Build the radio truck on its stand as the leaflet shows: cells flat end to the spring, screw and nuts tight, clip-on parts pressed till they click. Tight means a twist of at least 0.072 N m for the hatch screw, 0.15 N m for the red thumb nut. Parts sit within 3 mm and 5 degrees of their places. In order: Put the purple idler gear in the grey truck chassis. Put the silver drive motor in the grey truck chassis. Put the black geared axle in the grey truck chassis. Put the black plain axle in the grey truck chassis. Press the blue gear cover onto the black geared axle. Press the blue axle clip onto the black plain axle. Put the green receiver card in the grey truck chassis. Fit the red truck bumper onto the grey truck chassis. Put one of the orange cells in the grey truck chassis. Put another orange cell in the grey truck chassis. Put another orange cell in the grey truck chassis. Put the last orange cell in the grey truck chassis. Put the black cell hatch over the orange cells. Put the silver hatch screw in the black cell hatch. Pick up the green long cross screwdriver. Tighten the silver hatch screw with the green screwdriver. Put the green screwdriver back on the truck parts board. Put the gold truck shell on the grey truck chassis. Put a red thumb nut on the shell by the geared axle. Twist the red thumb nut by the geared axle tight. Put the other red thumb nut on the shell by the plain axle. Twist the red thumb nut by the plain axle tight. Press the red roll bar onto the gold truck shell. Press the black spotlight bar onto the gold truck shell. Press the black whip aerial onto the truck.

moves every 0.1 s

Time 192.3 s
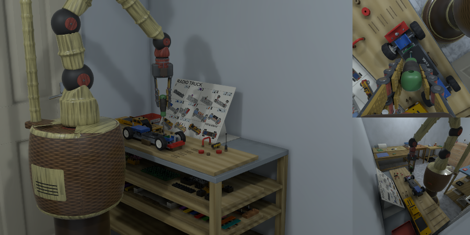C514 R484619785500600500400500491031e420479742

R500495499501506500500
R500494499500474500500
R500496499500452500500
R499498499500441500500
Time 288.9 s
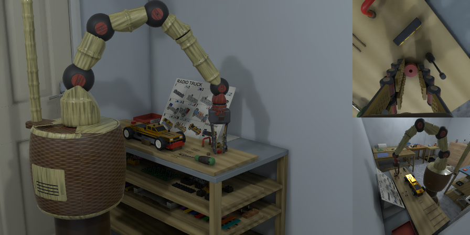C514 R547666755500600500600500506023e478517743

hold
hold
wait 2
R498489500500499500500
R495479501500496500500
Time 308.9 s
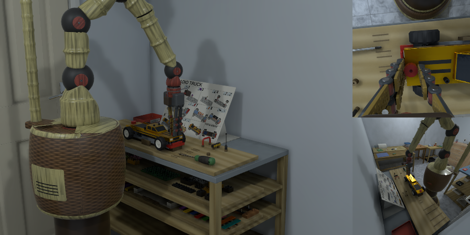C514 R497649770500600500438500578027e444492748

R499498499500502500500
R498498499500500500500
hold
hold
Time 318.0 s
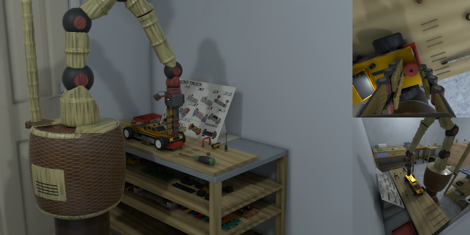C514 R497649770500600500554500416032e444492748

R499498500500441500500
R499498499500441500500
R499498499500441500500
R499499499500441500500
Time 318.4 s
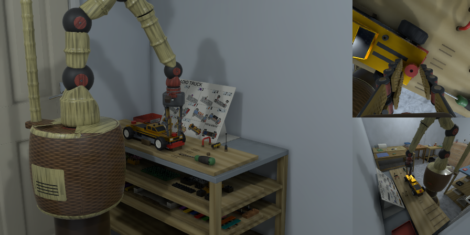C514 R497649770500600500599500484032e444492748

R499498500500441500500
R499498500500441500500
R499498500500441500500
R499499500500441500468
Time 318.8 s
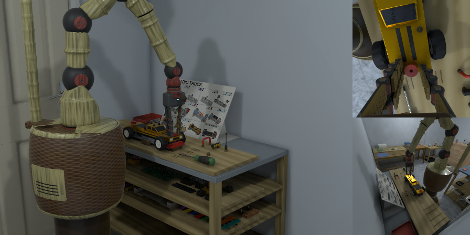C514 R497649770500600500578500563032e444492748

R499499500500441500500
R498498499500445500500
R498498499500464500500
hold
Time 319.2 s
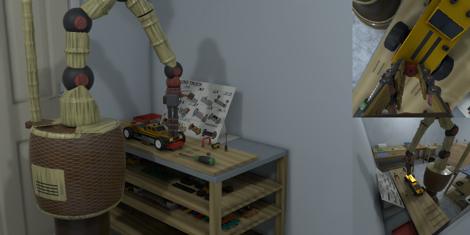C514 R497649770500600500517500599024e444492748

hold
R499498500500500500500
hold
hold
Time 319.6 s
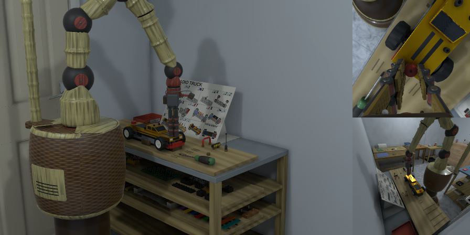C514 R497649770500600500514500599023e444492748

R499498499500523500500
R499498499500547499500
R499498499500559499500
R498498500500559500500
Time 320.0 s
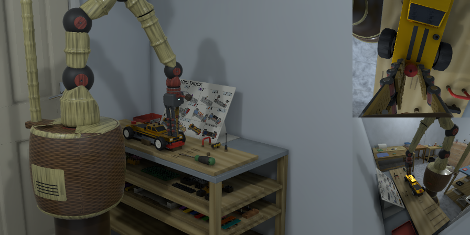C514 R497649770500600500554500584023e444492748

R498498500500559500500
R498498500500559500500
R498498500500559499500
R498498500500559499500
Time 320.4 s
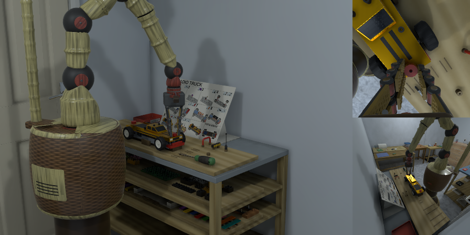C514 R497649770500600500599500516023e444492748

R498498500500559499500
R498498500500559499500
R498498500500559499500
R498498500500559499500
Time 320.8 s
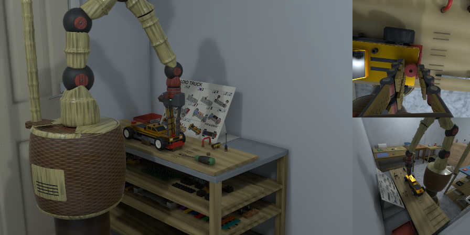C514 R497649770500600500571500429023e444492748

R498498500500559499500
R498498501500559499500
R498498501500559499500
R499498501500559499500
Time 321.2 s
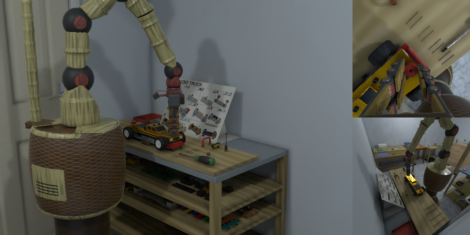C514 R497649770500600500494500400023e444492748

R499498500500559500500
R499498500500559500500
R499498500500560499500
R499498500500560499500
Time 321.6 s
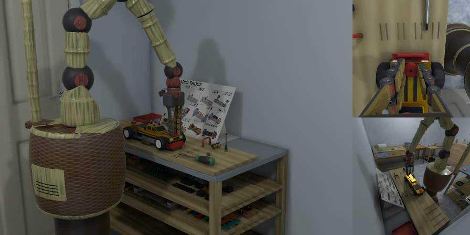C514 R497649770500600500421500438023e444492748

R499498500500559500500
R499498500500559500500
R499498500500560499500
R499498499500560499500
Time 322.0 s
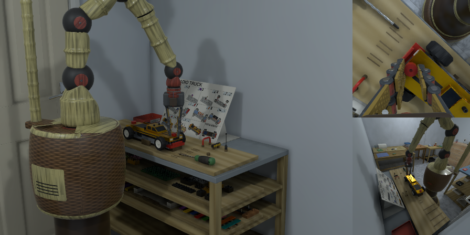C514 R497649770500600500400500506024e444492748

R499498499500560500500
R499498499500557500500
R498498499500538500500
hold
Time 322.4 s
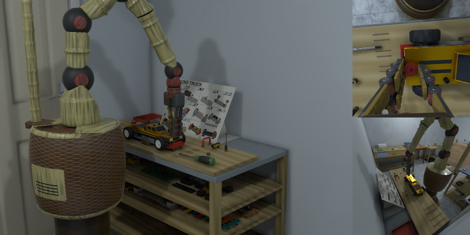C514 R497649770500600500437500577024e444492748

hold
hold
hold
hold
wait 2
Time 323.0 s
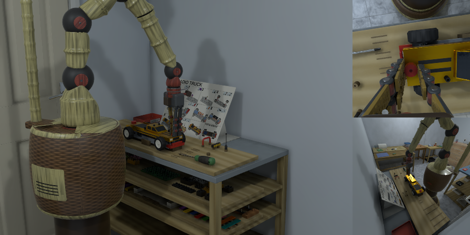C514 R497649770500600500439500579023e444492748

hold
hold
hold
hold
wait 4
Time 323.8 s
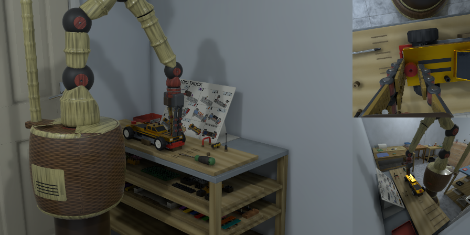C514 R497649770500600500439500579023e444492748

hold
hold
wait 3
R498498499500501500510
R498498499500501500509
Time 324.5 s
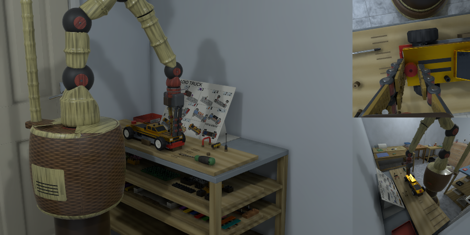C514 R497649770500600500439500579023e444492748

hold
hold
hold
hold
hold
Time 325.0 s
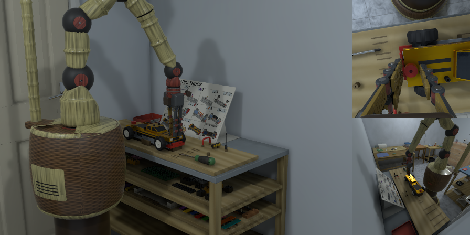C514 R497649770500600500440500580033e444492748

R499498500
hold
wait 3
R499498499500478500500
R499498499500455500500
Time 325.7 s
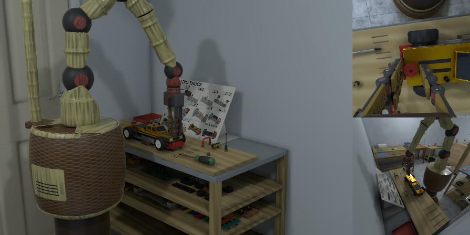C514 R497649770500600500432500573032e444492748

R499499500500444500500
R499499500500444500500
R499499500500444500500
R498498499500444500468
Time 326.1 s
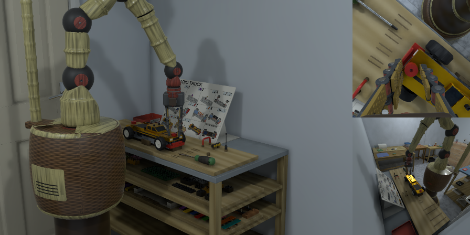C514 R497649770500600500400500502033e444492748

R498498499500444500500
R499498499500448500500
R499498500500466500500
hold
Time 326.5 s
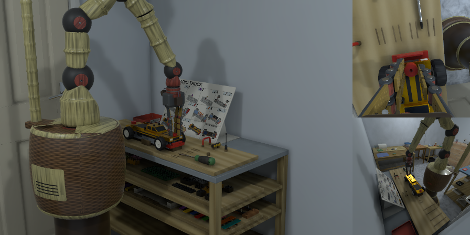C514 R497649770500600500421500438024e444492748

hold
hold
hold
hold
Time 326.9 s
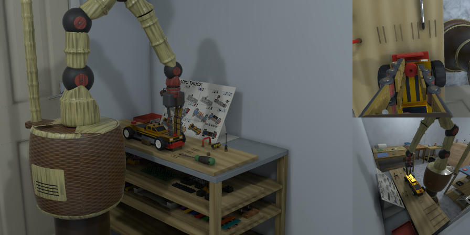C514 R497649770500600499422500437023e444492748

R499498500501522500500
R499498500501544500500
R499498500500556500500
R499499500500558499500
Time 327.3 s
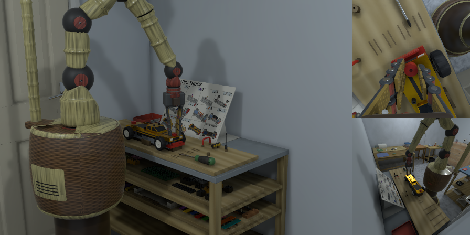C514 R497649770500600500402500480024e444492748

R499499499500558499500
R498499499500558500500
R499499499500557500500
R499499499500553500500
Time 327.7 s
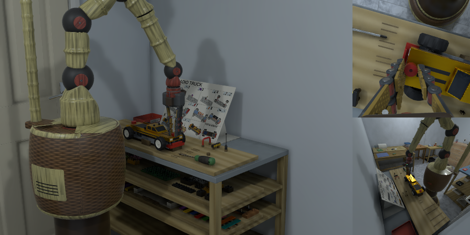C514 R497649770500600500418500557024e444492748

R498499499500535500500
hold
hold
hold
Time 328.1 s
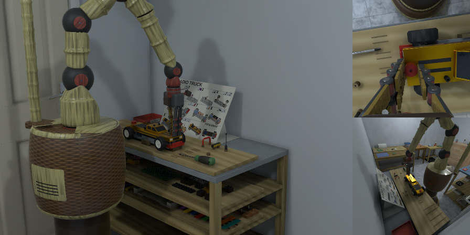C514 R497649770500600500439500579023e444492748

hold
hold
hold
hold
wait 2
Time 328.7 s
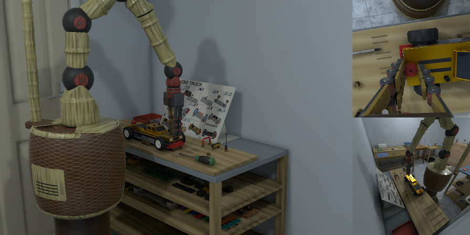C514 R497649770500600500439500579023e444492748

hold
hold
hold
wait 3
R499498499500501500510
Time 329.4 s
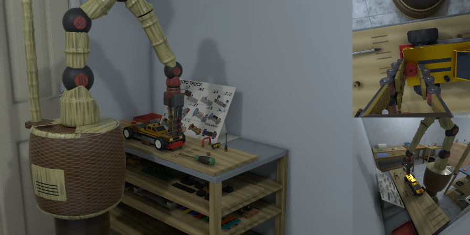C514 R497649770500600500439500579023e444492748

R499498499500501500509
hold
hold
hold
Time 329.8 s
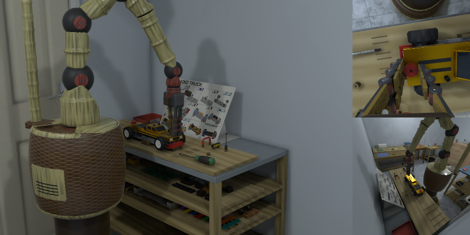C514 R497649770500600500440500580030e444492748

hold
hold
hold
hold
R498499500500476500500
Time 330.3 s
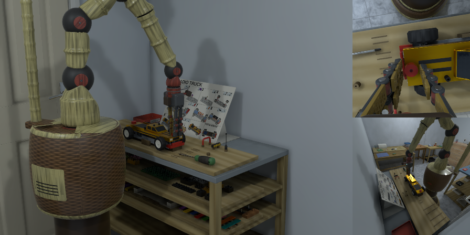C514 R497649770500600500440500580032e444492748

R498499500500452500500
R499499500500440500500
R499498499500440500500
R499498499500440500500
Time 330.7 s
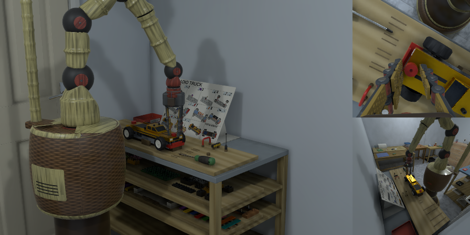C514 R497649770500600500404500527032e444492748

R498498499500440500500
R499498500500440500500
R499498500500440500500
R499499500500440500500
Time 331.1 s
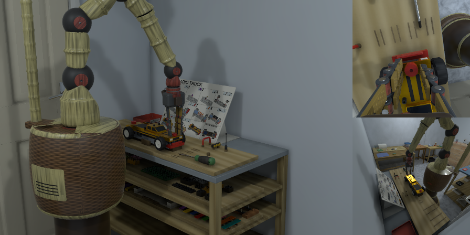C514 R497649770500600500416500445032e444492748

R498499499500440500500
R499498499500440500500
R499498499500440500468
R499498500500440501500
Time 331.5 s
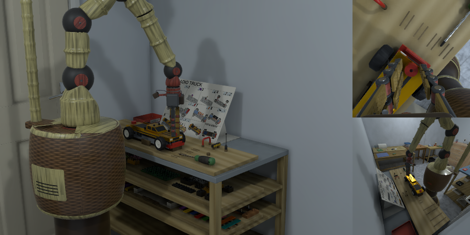C514 R497649770501600500498500400032e444492748

R499499500500444501500
R499499500500464500500
hold
hold
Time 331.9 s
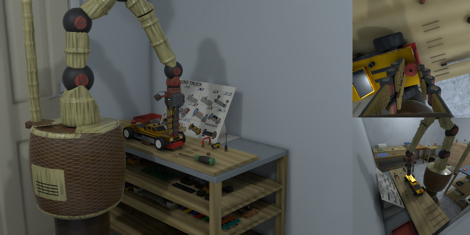C514 R497649770500600500549500413024e444492748

R498499499500500500500
hold
hold
hold
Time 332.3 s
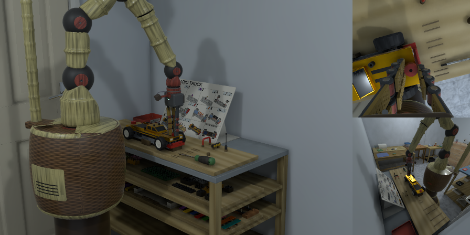C514 R497649770500600500549500413023e444492748

R498499500500524500500
R498499500500548500500
R498498500500560500500
R499498500500561499500
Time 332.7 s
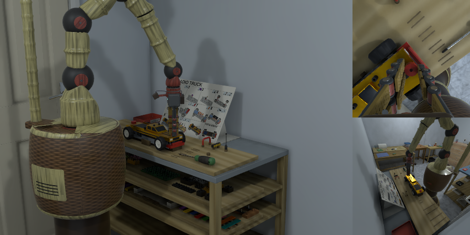C514 R496649770500600500499500400024e444492748

R500498500500562499500
R499499500501562500500
R499498500501561499500
R499498500500561499500
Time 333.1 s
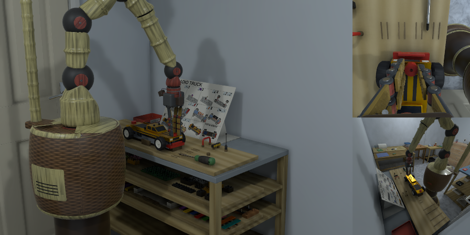C514 R496649770500600500424500435024e444492748

R500498499500562499500
R499499499500562500500
R499499500500561500500
R499499499500561500500
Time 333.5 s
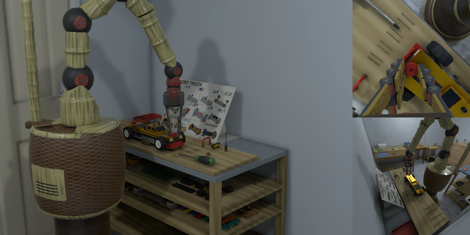C514 R497649770500600500400500505024e444492748

R498499499500562499500
R499498499500558499500
R499498499500537500500
R498498499500515500500
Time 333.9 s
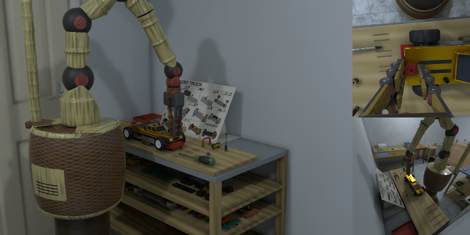C514 R497649770500600500436500577024e444492748

hold
hold
R498498500500502500500
R498498500500502500510
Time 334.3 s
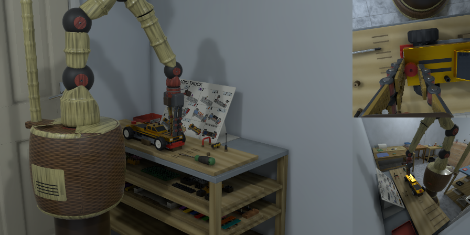C514 R497649770500600500438500579024e444492748

R498498500500501500508
hold
hold
hold
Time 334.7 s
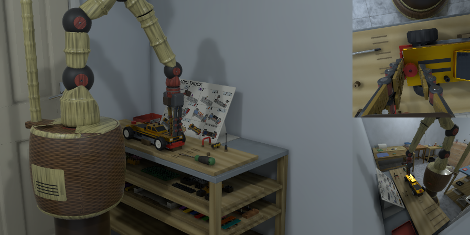C514 R497649770500600500439500579032e444492748

R500499499
hold
hold
hold
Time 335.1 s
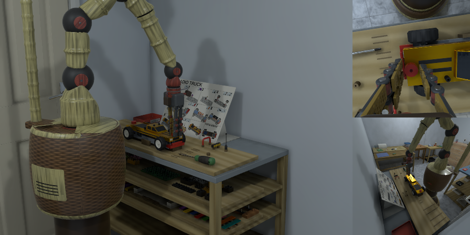C514 R497649770500600500439500579032e444492748

hold
hold
hold
hold
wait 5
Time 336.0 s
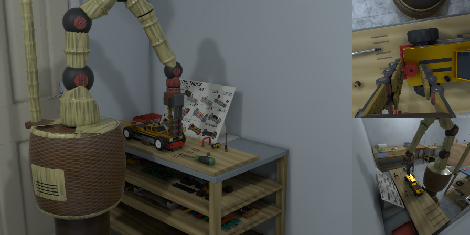C514 R497649770500600500439500579032e444492748

hold
hold
hold
hold
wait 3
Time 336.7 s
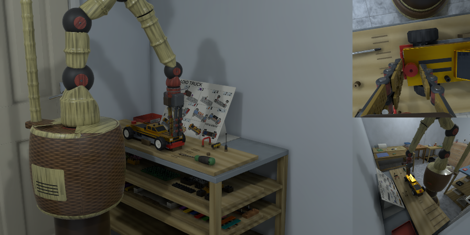C514 R497649770500600500439500579032e444492748

hold
hold
hold
hold
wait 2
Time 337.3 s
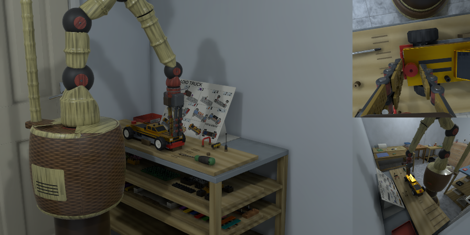C514 R497649770500600500439500579032e444492748

hold
hold
hold
hold
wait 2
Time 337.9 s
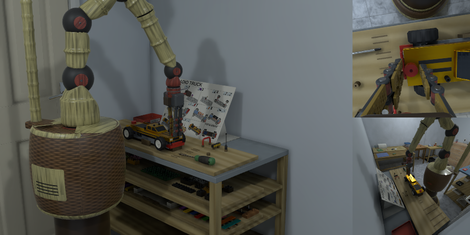C514 R497649770500600500439500579032e444492748

hold
hold
hold
hold
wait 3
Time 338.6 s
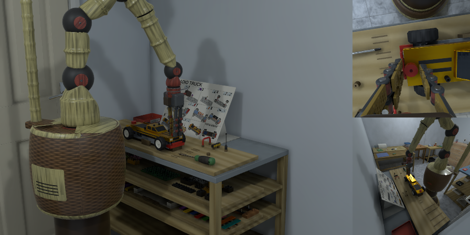C514 R497649770500600500439500579032e444492748

R498489500
R499481500500499500500
R504478501500489500500
R508482502500478500490
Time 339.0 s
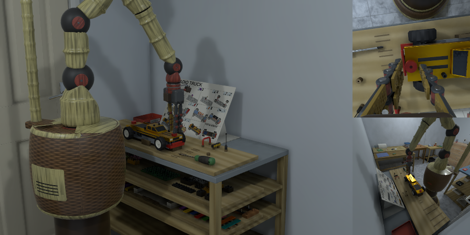C514 R497644770500600500435500576032e441489746

R512490504500471500500
R512497505500468500500
R512501505500466500500
R513501505500466500500
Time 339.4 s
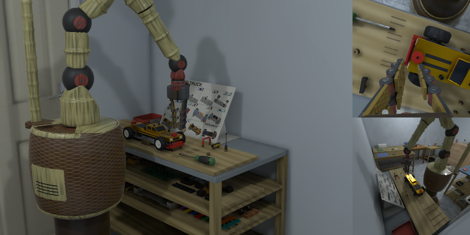C514 R503642772500600500408500540022e443490747

R512501504500466500500
R513501504500466500500
R512501504500466500500
R512501504500466500500
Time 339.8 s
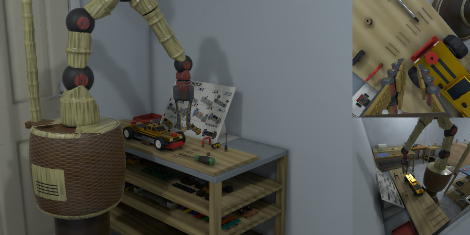C514 R508643774500600500400500492022e447492749

R512501504500466500500
R512501504501466500500
R512501505501466500500
R512501505500466499500
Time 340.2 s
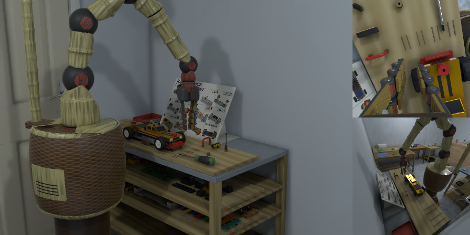C514 R514644776499600500416499446022e452495751

R513501505500466499500
R513501504500466500500
R513501504500466500500
R512501504500465500500
